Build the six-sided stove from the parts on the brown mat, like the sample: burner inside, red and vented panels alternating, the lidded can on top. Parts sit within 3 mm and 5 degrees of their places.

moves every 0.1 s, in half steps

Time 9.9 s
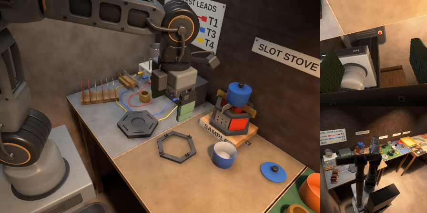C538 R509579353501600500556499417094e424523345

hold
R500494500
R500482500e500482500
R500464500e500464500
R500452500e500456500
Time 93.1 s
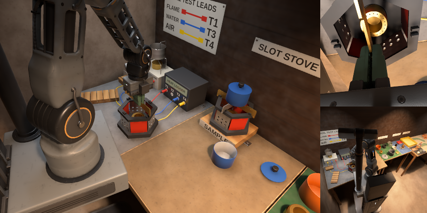C538 R484623413500600500579500561002e455508366

R502506496
hold
hold
hold
R503502499
R504506500
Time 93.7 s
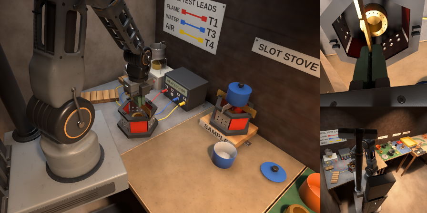C538 R484624413500600500579500561002e455509367

R503508499500498500500
R500508500
R500510500
R500512500
R500512500
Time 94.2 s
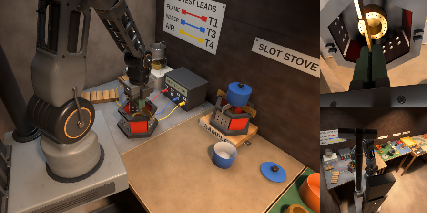C538 R485627413500600500579500562002e457509369

R500510500
R500510500
R501510498
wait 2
R500500500
hold
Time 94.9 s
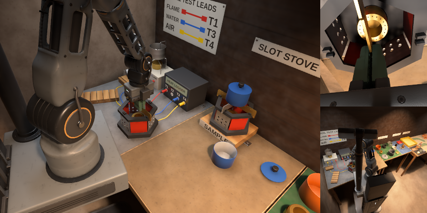C538 R485628413501600500579500562002e458510371

hold
hold
R500500500500500500511
hold
hold
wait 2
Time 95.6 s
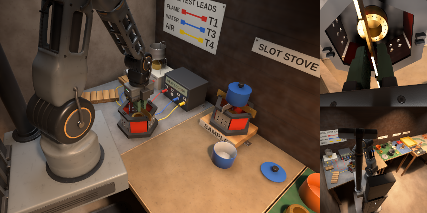C538 R485628413501600500579500562013e458510371

hold
R500494500
R500474500
R499458508
R494456534
R492466566500500500524
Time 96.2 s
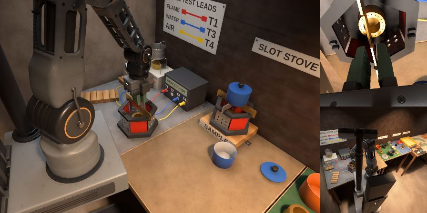C538 R484621416501600500579499562013e455509367

R487482599
R484496621
R482508627
R482516627501502503500
R482522627
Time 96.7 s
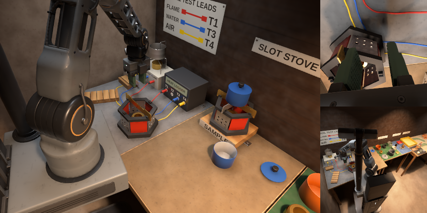C538 R480620447500600500579500561037e457517386

R482526627
R483530625
R483534623
R484542617
R485548604
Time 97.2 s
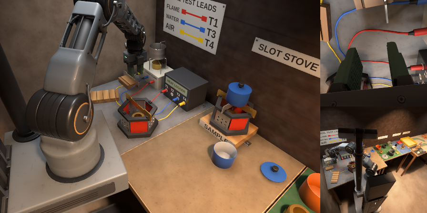C538 R475628480499600500579501561037e458537409

R490548570
R495536537
R500520515
hold
hold
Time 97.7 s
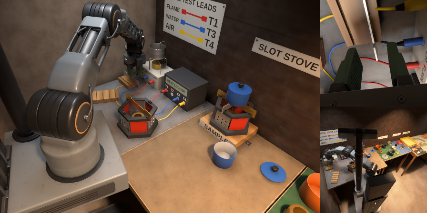C538 R473636491499600500579500561037e458549416

hold
hold
R495512507500500500478
R491526511499500497500
R489536511
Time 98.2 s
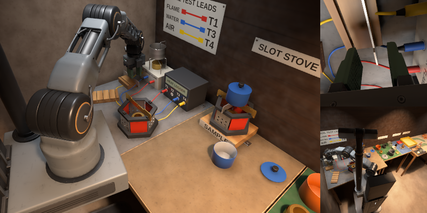C538 R472639492500600500579500561035e457551418

R492538508
R497532503
R499524502
R500512500
R500504500
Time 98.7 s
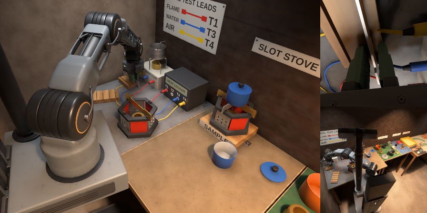C538 R471646493501600500579500561015e457556420

hold
R500500500500500500484
hold
hold
hold
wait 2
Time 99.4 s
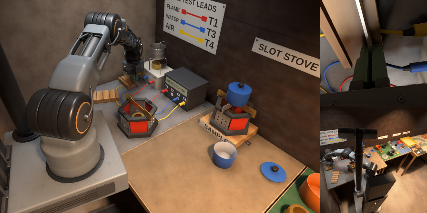C538 R471646493501600500579500561002e457556420

hold
hold
R501474498500502500500
R501446492500504500500
R502420468500516500500
R504408443500532500500
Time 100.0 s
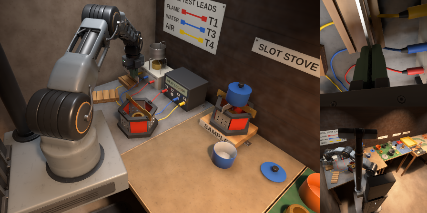C538 R471636490501600500582500557002e456548416

R506410418500546500500
R507422399500554500500
R508434388499560502500
R507444384497564501500
R510452378498566499500
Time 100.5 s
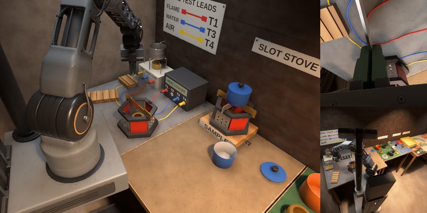C538 R473616464500600501600500509002e455522394

R509458376498568499500
R507464373500570500500
R509470374499568502500
R510478372497570501500
R508486378498568499500
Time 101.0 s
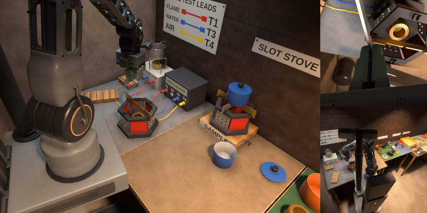C538 R476607430500600501585501448002e451508366

R506500392498560499500
R506514414498546499500
R504538450498528499500
R503556477500514500500
R500558494
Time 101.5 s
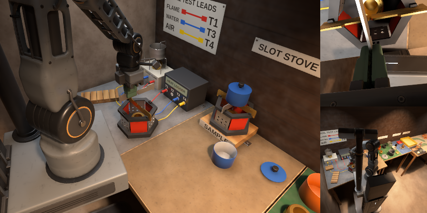C538 R477614411500600500561500421002e448506357

R501550498
R500528500500500500500
hold
R500500500
hold
R500500500
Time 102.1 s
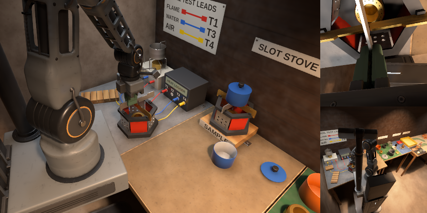C538 R477621411500600500561500421002e451507362

R498502499
R498506499
R498508499500498500500
R500510500
R500510500
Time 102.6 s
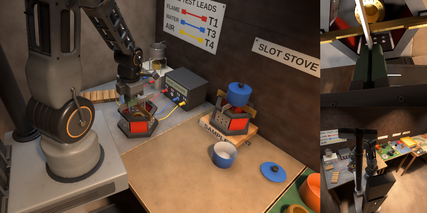C538 R477623411500600500562500421002e452507364

R500510500
R500510500
R500510500
R500512500
R500510500
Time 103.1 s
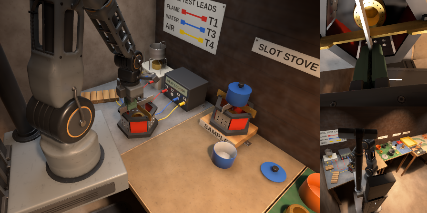C538 R477627411500600500562500421002e453508366

R500510500
R500510500
R500508500
R500504500
hold
hold
R500500500
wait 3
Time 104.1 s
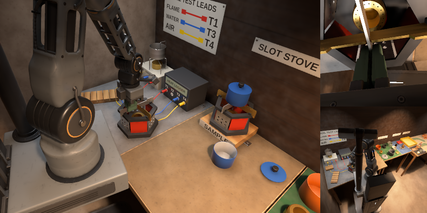C538 R477628411500600500562500421002e454509368

R500500500500500500512
hold
hold
hold
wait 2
R500492500
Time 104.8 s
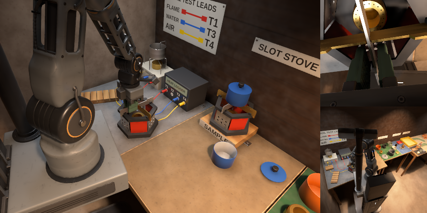C538 R477628411500600500562500421014e454509368

R500472500
R509452495
R533444483500502500500
R560450471500502500540
R588468456500502500540
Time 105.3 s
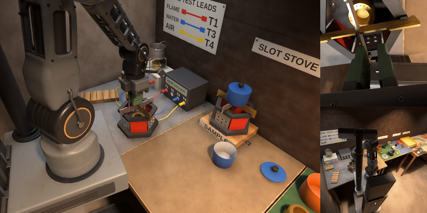C538 R484617407500600501561500421014e451506358

R604488448500504500540
R610504444500504500540
R615512442498502499540
R613518443498502499540
R613524443499504497540
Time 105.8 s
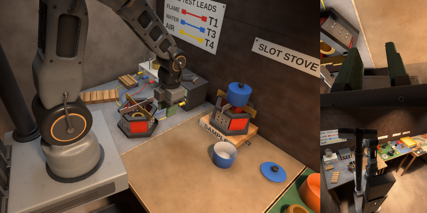C538 R513617393499600501559501419038e462508359

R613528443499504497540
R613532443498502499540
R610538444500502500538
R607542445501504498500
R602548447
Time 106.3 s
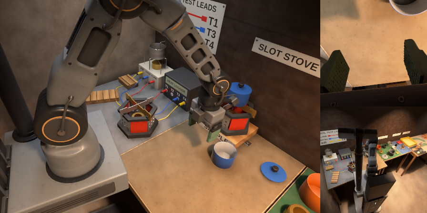C538 R543626377499600501556501417083e484518360

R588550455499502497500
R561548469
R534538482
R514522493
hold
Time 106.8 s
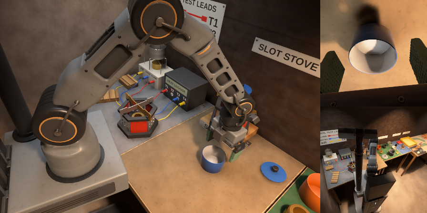C538 R557636370500600500555500417094e497527358

hold
R489488495
R476478490
R454482481
R437496474499500502500
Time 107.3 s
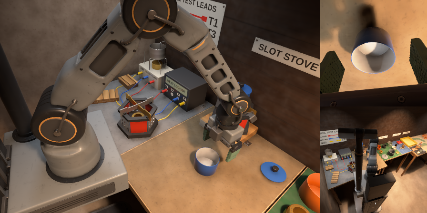C538 R552633367501600500555500417094e492523357

R448512478
R470520488
R489514495
hold
hold
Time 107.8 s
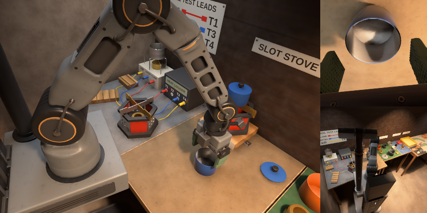C538 R544636364500600500555500417094e490521355

hold
R507516503
R512532507
R512542507
R507542503
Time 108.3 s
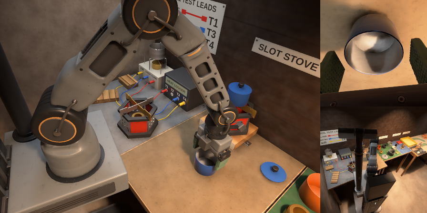C538 R546641365500600500555500417094e495525357

R502538501
R502530501
R500516500
hold
hold
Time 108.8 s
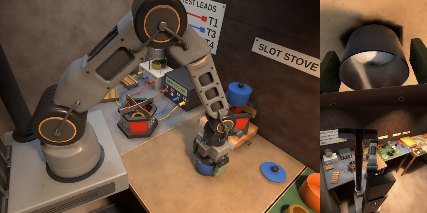C538 R546648365500600500555500417094e499529357

R500498500500500500479
hold
R500500500
hold
hold
hold
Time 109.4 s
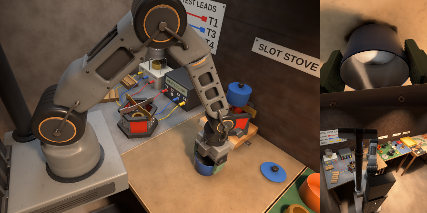C538 R546648365500600500555500417080e498529357

hold
hold
hold
R500500500500500500490
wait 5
R499478502
R493454506
R474432520
R452422536
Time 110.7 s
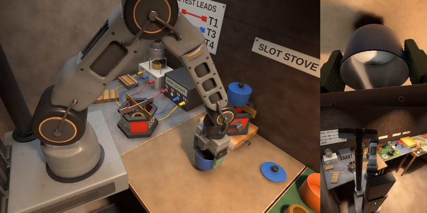C538 R544639367500600500555500417079e492523357

R438422550500502500500
R427430556
R420438562
R417444563
R416450567501502503500
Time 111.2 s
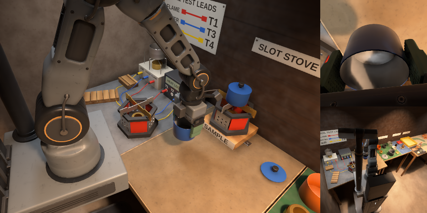C538 R524621383501600500554499416079e469510359

R413454568
R412458570
R411464569
R410472571500502500500
R409478573
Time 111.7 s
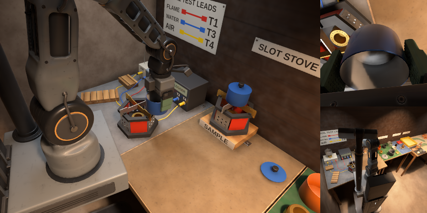C538 R500610401501600500553500415079e453506356

R412494570
R420510562
R446524542
R473530523
R490522509
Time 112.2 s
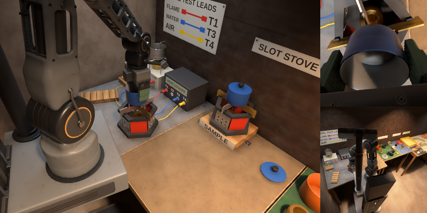C538 R483613415500600500553500415079e451507361

hold
hold
hold
R502500501
R503502503
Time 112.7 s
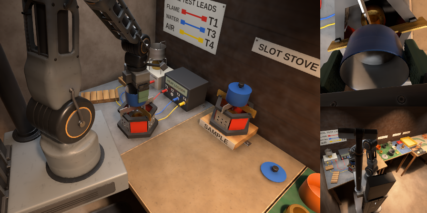C538 R483614415500600500553500415079e451507361

R507504505
R507506505
R504508502
R502510501
R500510500
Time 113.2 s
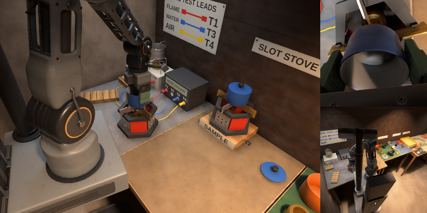C538 R484616416500600500553500415079e453508364

R500510500
R499510497
R500510500
R500508500
R500504500
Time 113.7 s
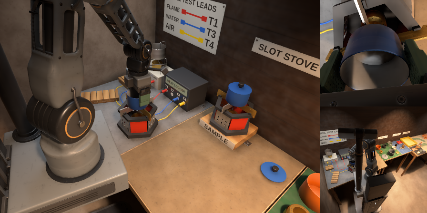C538 R484619416500600500553501415079e454508366

hold
hold
R500502500500502500513
hold
hold
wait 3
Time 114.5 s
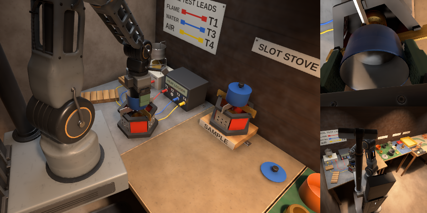C538 R484619416500600501552501415079e454508366

hold
hold
hold
hold
R500494500
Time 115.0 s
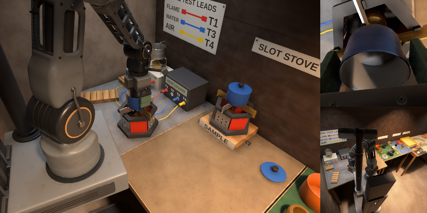C538 R484619416500600500552501415092e454508366

R500474500
R503450499
R511428494
R530424486500498500460
R562442470500498500460
